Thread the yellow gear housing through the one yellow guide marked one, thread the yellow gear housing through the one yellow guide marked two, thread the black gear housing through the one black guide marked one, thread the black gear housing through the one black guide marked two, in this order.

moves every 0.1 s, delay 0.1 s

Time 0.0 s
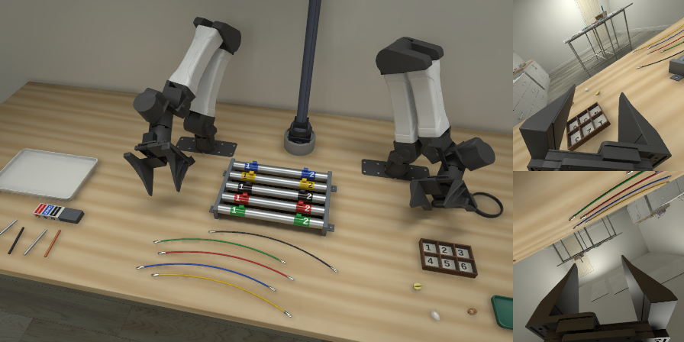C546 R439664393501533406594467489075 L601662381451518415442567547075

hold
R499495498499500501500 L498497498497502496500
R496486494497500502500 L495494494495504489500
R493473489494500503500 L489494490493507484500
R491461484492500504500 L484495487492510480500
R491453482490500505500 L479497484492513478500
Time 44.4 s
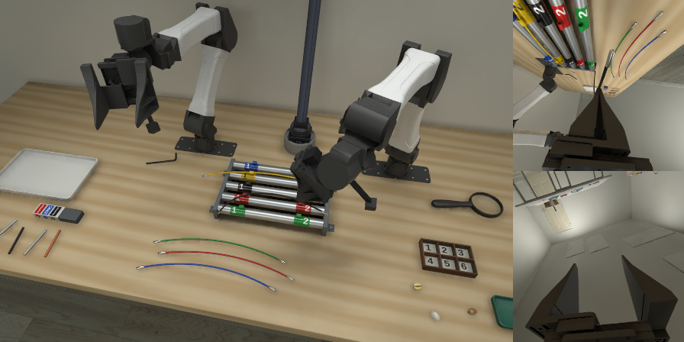C546 R432601380498490401599489499075 L515645378428567518469492405001

L456491536502494503500
L454493536502495503500
L454496539503495502500
L453498540503495501500
L452499538502495501500
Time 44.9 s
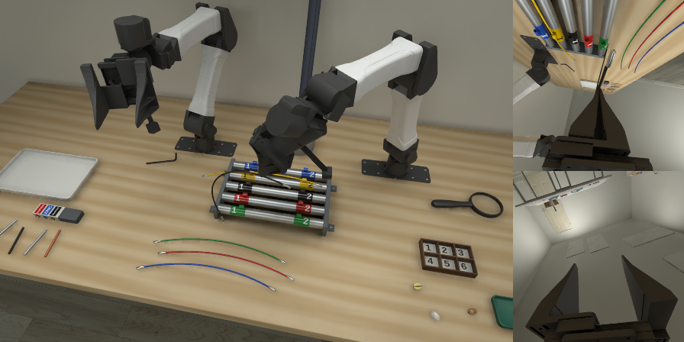C546 R432601380498490401599489499075 L493641396424564513479495402001

L452502536502495501500
L455507536502495500500
L458518536501496497500
L461528534500498494500
L464538529500499492500
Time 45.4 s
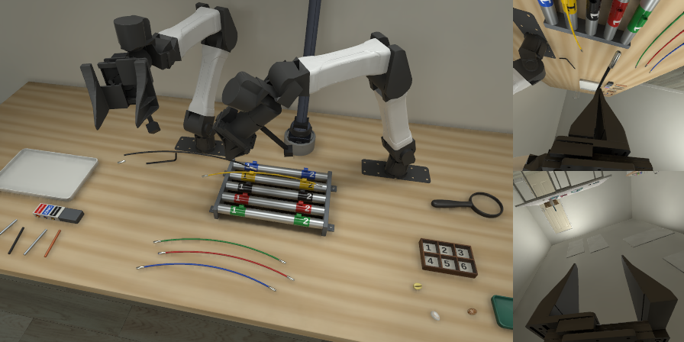C546 R432601380498490401599489499075 L473644414425565509488499401001

L467543524499500491500
L470546521499500490500
L475544517499500490500
L489533508499500493500
L502519500
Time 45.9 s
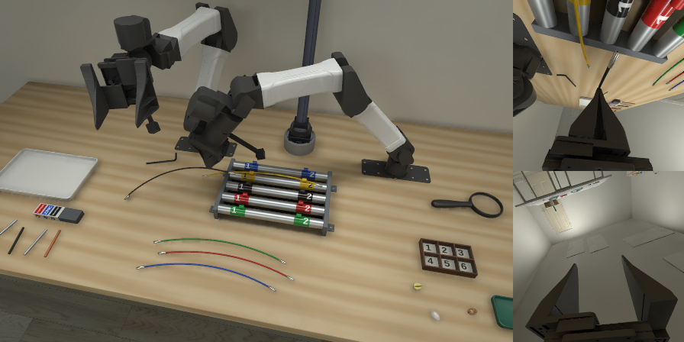C546 R432601380498490401599489499075 L457664425434575507488499401001

L509509500
L510504499500501500500
L509499498
L506493497
L503490497
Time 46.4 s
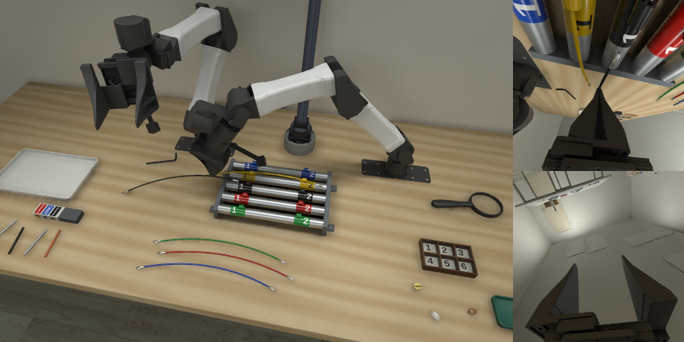C546 R432601380498490401599489499075 L460672426438578508487500401001

hold
hold
hold
L500493497
hold
hold
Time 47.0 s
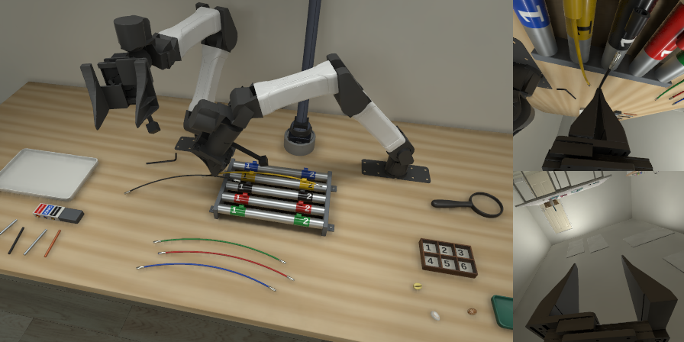C546 R432601380498490401599489499075 L461671426438578508487500401001

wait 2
L503494497
L506496497500500501500
L507497497
L505496496
L505495497
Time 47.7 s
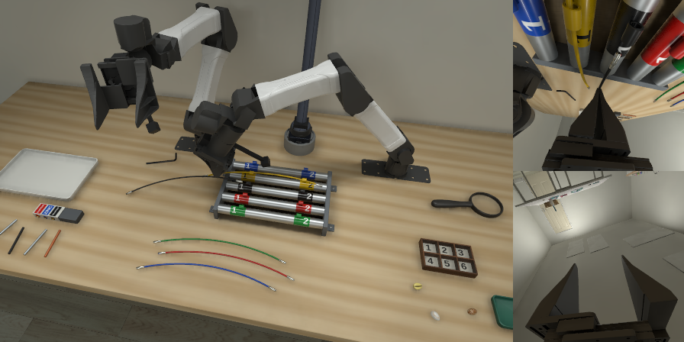C546 R432601380498490401599489499075 L463672425438578508487500401001

L505494497
L505493497500501503500
L505492497
L507492498
L509493498500501503500
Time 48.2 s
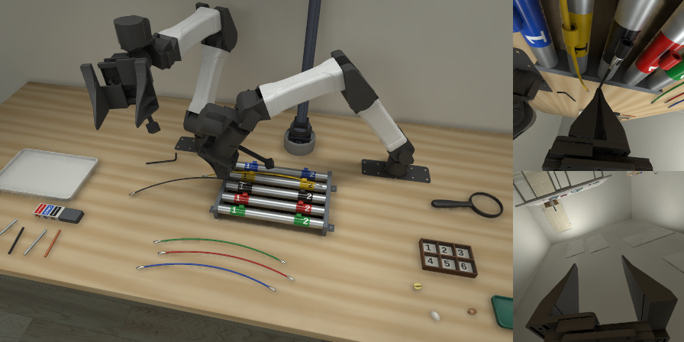C546 R432601380498490401599489499075 L465673424438578508487500401001

L514496497
L519498495500500500500
L518497495
L516496497500500500500
L510495499
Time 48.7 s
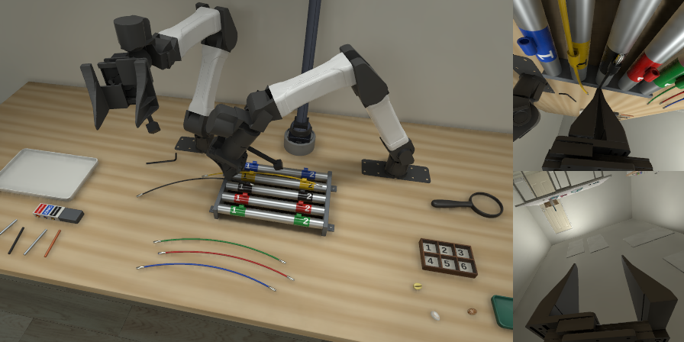C546 R432601380498490401599489499075 L471673423437577508487500401001

hold
hold
hold
hold
L509494496
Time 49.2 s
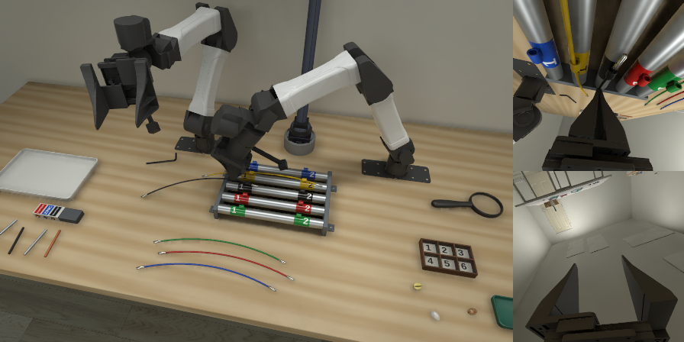C546 R432601380498490401599489499075 L474673423438578508487500401001

L517494493
L521496491
L518498492
L511497496500501501500
L504496498499501501523
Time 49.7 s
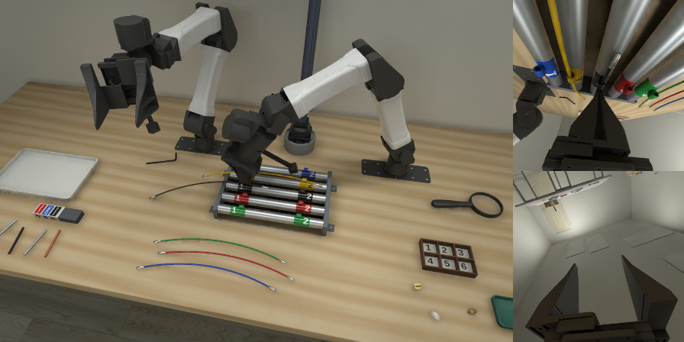C546 R432601380498490401599489499075 L481673419438578508487500401001

hold
hold
L501494499500500502500
hold
L506496498
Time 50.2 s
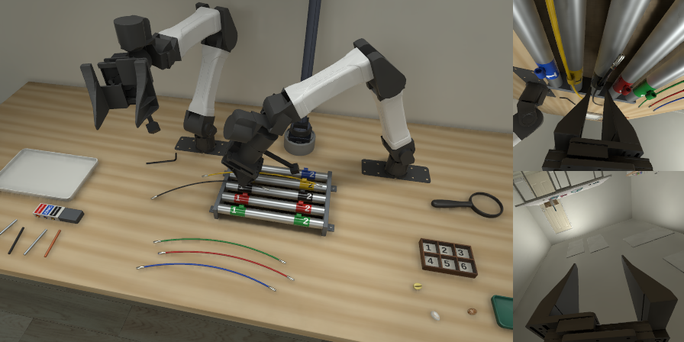C546 R432601380498490401599489499075 L481673419438578508487499401024

L512498497499501502500
L519499496499502503500
L520499495499502503500
L517498495499502503500
L512497496
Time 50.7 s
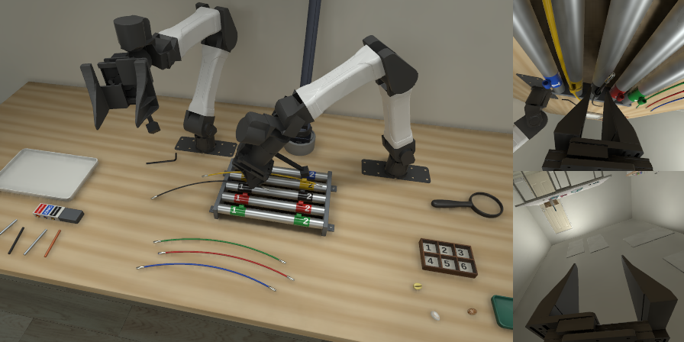C546 R432601380498490401599489499075 L488674418437577508485498401024

L507497498
hold
hold
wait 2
L501496499500501502476
hold
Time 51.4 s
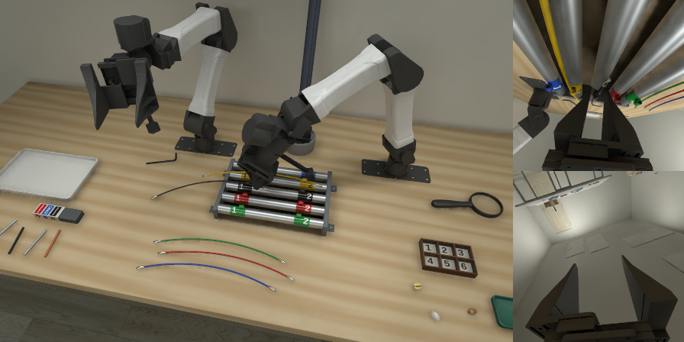C546 R432601380498490401599489499075 L491674417436577508484497401022

hold
hold
L505495499
L513493498
L523492498499499501500
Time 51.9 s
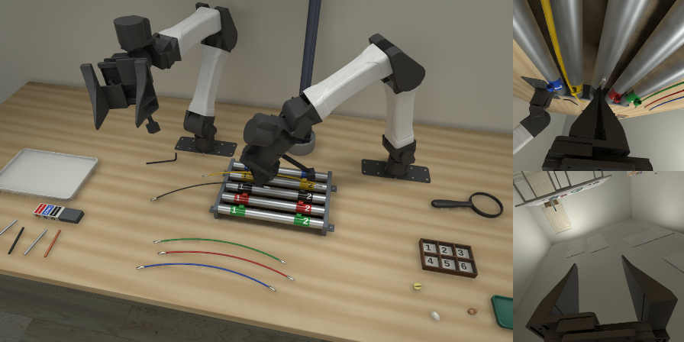C546 R432601380498490401599489499075 L492674417436576509484498401000

L531491500500498500500
L531493499
L524494496499500502500
L517497495
L511499495
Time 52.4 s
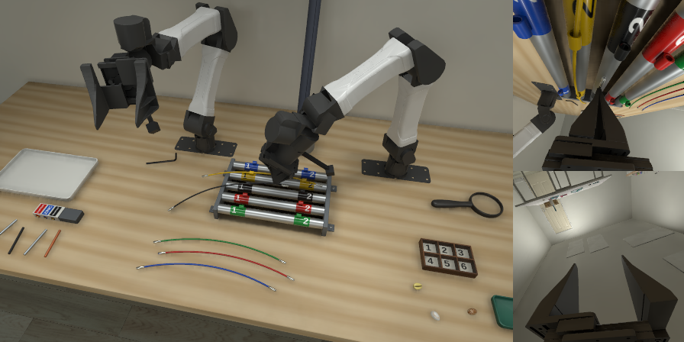C546 R432601380498490401599489499075 L505672416436577507486497401000

L507499496
L505499497
L504498498
hold
hold
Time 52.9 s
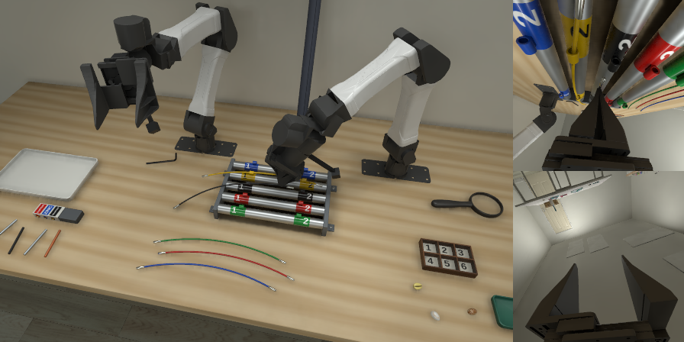C546 R432601380498490401599489499075 L507673415436576507486497401000

hold
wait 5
L504498499
L507498499500500501500
L508499497500500500500
L507501496500500500500
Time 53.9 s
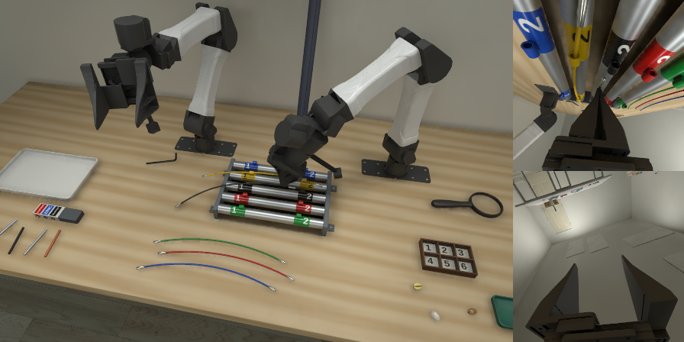C546 R432601380498490401599489499075 L509673415436576507486497401000

L507502497
L507501497
L506499497
L506499497500501501500
L507499498
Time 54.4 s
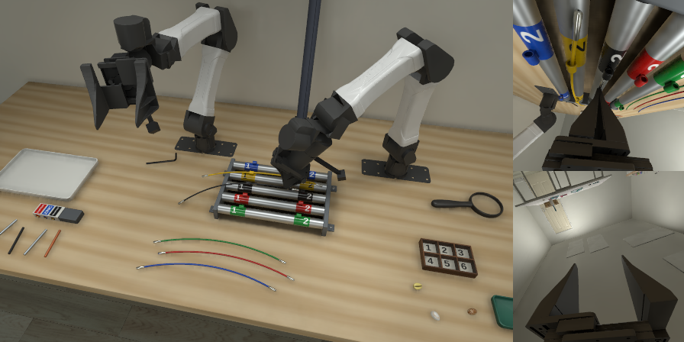C546 R432601380498490401599489499075 L511674413436577507486497401000

L508500499
L511499499499501501500
L514500498
L515500497
L514500498500500501500
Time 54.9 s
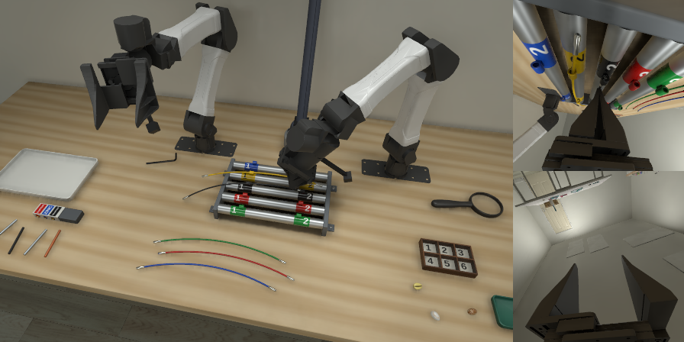C546 R432601380498490401599489499075 L516674412435576507485496401000

hold
hold
L503500501
hold
hold
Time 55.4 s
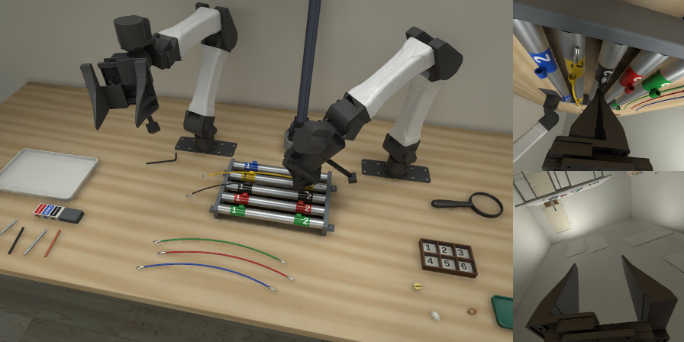C546 R432601380498490401599489499075 L518674412435576507485496401000

hold
hold
L502499501501500501524
hold
hold
L502499501500500500500
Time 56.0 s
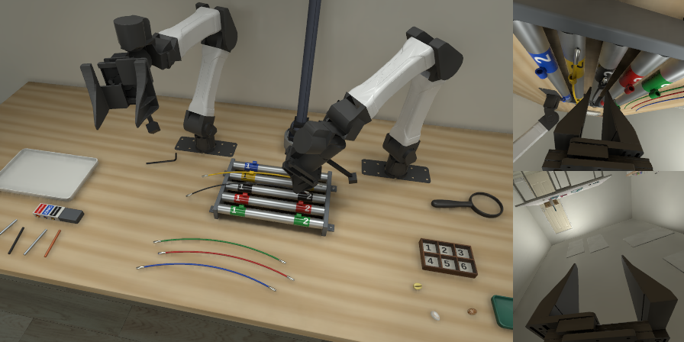C546 R432600380498490401599489499075 L518674412435575507485496401024

L496499502
L485500503
L475500504499500499500
L470501505499501499500
L473501505500501499500
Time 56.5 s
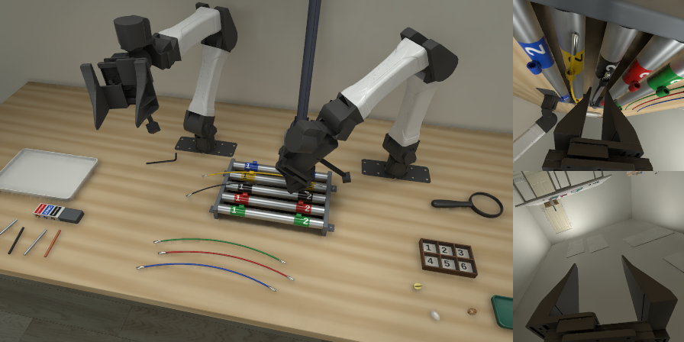C546 R432600380498490401599489499075 L514675413436576507485496401024

L480502505501500498500
L488502504
hold
L497501501
L498500500500499499487
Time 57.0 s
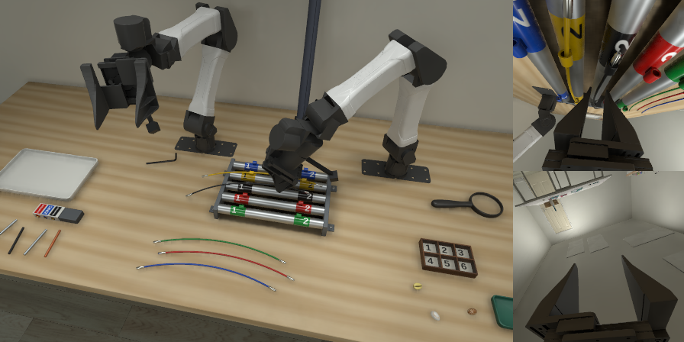C546 R432600380498490401599489499075 L506675415437577508484497401024

L498500500
hold
hold
L499502501
L501506501500500499500
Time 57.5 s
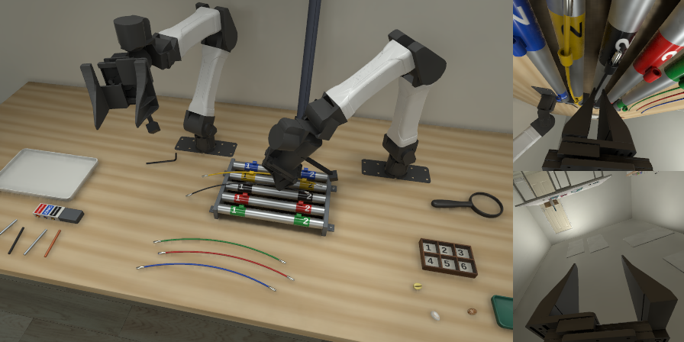C546 R432600380498490401599489499075 L506675415437577508484497401011

L503510501
L503511501500500498500
hold
hold
L503508501500500498489
hold
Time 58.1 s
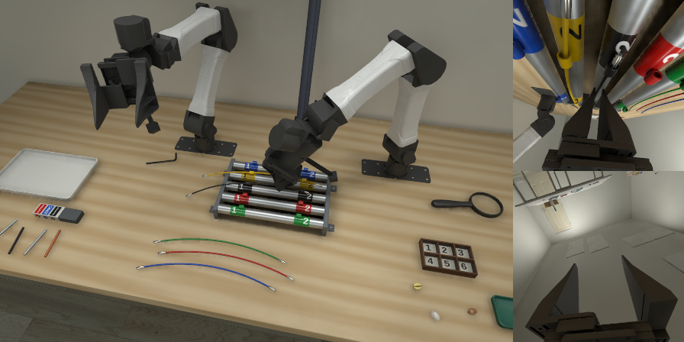C546 R432600380498490401599489499075 L506676415437577508484497401011

hold
hold
L508506501
L515499499501501499500
L523496498500501499500
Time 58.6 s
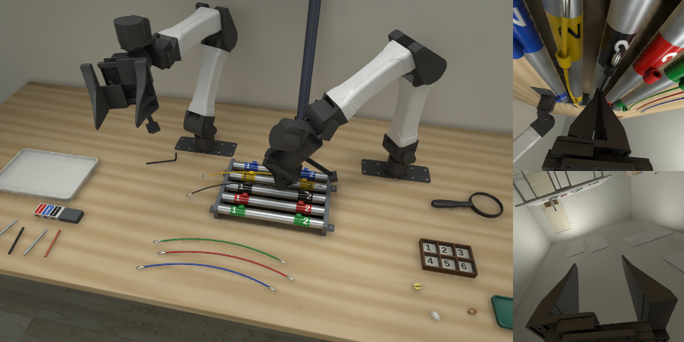C546 R432600380498490401599489499075 L506676414436577507485496401002

L527498493
L525500492
L523500494
L518498496
hold
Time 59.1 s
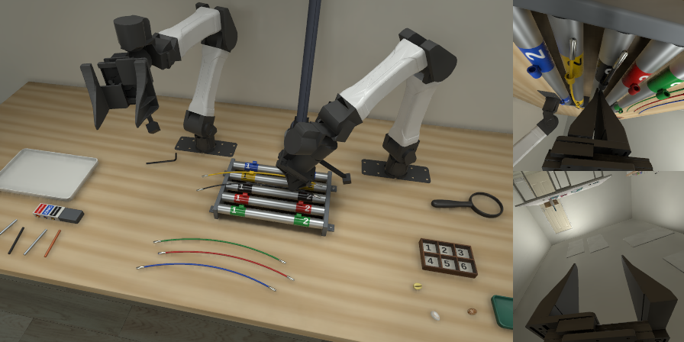C546 R432600380498490401599489499075 L515676412437577508483496402002

L510498498500499498522
hold
hold
L505496497
hold
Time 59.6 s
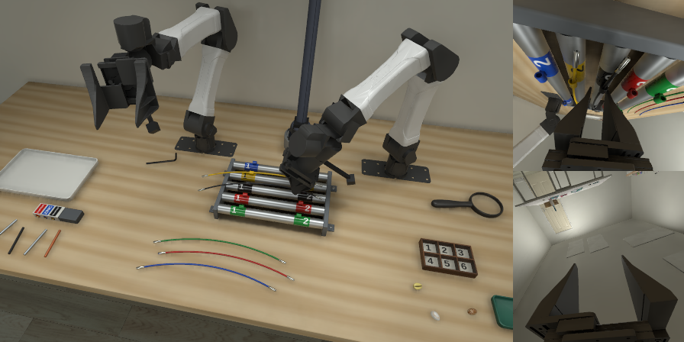C546 R432600380498490401599489499075 L518676412438578509482497402024

hold
hold
hold
hold
hold
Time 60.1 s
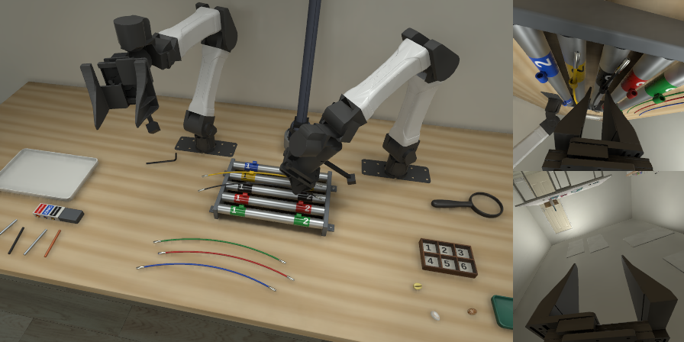C546 R432600380498490401599489499075 L518676412438578509482497402024

hold
hold
hold
L501484498498499501500
L500471499498500502500
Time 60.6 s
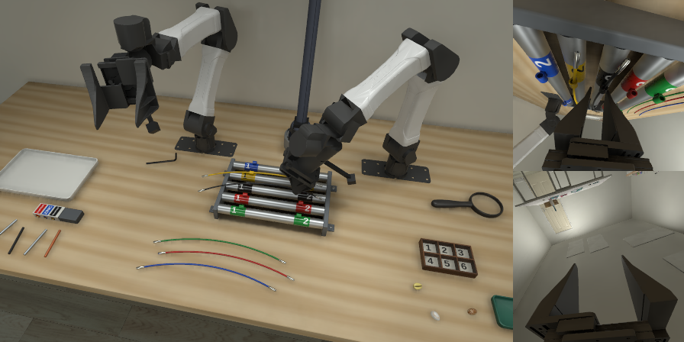C546 R432600380498490401599489499075 L518676412438578509482497402024

L503460499
L509456498500500502540
L516456498500501501540
L520459497500500501536
L518467497
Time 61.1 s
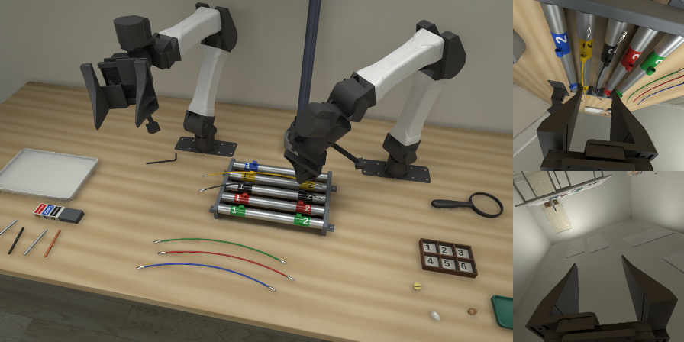C546 R432600380498490401599489499075 L521660412437577509482497402061

L513475498
L506485499
hold
hold
hold
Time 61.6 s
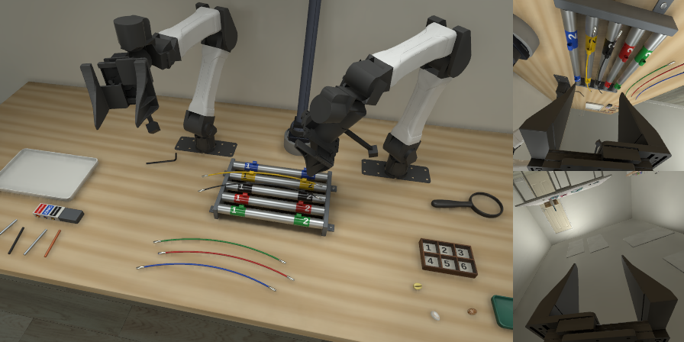C546 R432600380498490401599489499075 L527651411437578509483497402075

hold
hold
hold
hold
hold
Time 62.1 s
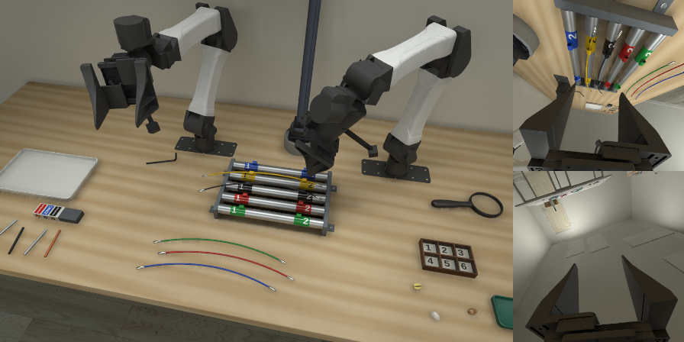C546 R432600380498490401599489499075 L527652411437578509483497402075

hold
hold
hold
hold
hold
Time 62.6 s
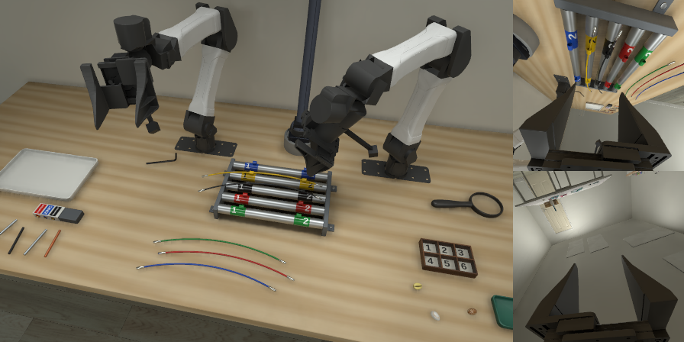C546 R432600380498490401599489499075 L527652411437578509483497402075

done
